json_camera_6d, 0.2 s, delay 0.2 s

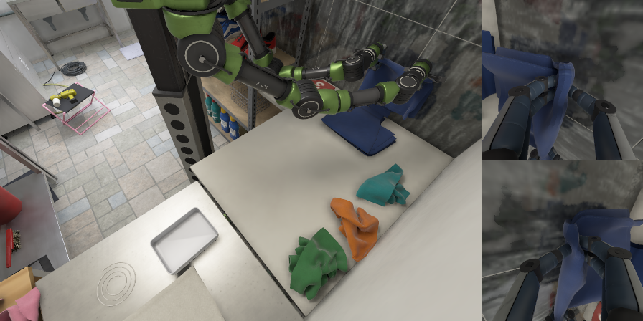R 728 -340 901, 70 -16 70, -23 87 43, 3, tips 0 6 141, 12 26 146, -12 26 146. L 613 -446 991, 70 -15 69, 31 -81 -50, 4, tips 0 9 145, 12 -12 147, -12 -12 146. Base. Camera 1710, -2 -57 -82
{"right": {"position": [0.728, -0.340, 0.901], "rotation": [0.676, 0.463, -0.573, -0.233, 0.872, 0.430], "gripper": 0.003, "thumb": [0.000, 0.006, 0.141], "index": [0.012, 0.026, 0.146], "middle": [-0.012, 0.026, 0.146]}, "left": {"position": [0.613, -0.446, 0.991], "rotation": [-0.638, -0.567, 0.520, 0.314, -0.809, -0.497], "gripper": 0.004, "thumb": [0.000, 0.009, 0.145], "index": [0.012, -0.012, 0.147], "middle": [-0.012, -0.012, 0.146]}, "base": [0.000, 0.000, 0.000]}

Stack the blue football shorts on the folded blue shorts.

{"right": {"position": [0.731, -0.338, 0.908], "rotation": [0.674, 0.461, -0.576, -0.230, 0.873, 0.429], "gripper": 0.000, "thumb": [0.000, 0.022, 0.131], "index": [0.012, 0.009, 0.141], "middle": [-0.012, 0.009, 0.141]}, "left": {"position": [0.616, -0.445, 0.999], "rotation": [-0.638, -0.566, 0.522, 0.312, -0.810, -0.496], "gripper": 0.000, "thumb": [0.000, -0.015, 0.131], "index": [0.012, 0.009, 0.138], "middle": [-0.012, 0.006, 0.138]}, "base": [0.000, 0.000, 0.000]}
